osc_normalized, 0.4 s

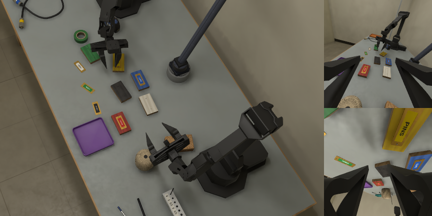R 268 -116 65, 15 51 -85, -97 22 -4, 35. L 277 281 209, 6 -98 -16, -98 -9 16, 66. Camera 692 787 1603, -30 -36 -88, -88 46 11

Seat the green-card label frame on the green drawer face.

[0.319, 0.138, -0.018, -0.117, 0.019, 0.369, -0.06, 0.000, 0.000, 0.000, 0.000, 0.000, 0.000, -1.00]
